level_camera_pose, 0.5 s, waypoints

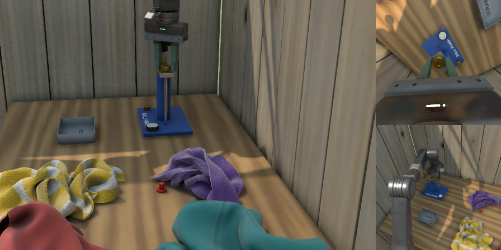R -54 385 1421, 0 100 0, -94 0 35, 34. Base. Camera 575, 1 37 93, 100 -2 0
R487596605500600500406500535034 B500500500

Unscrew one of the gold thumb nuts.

R486596605500600500403500526024
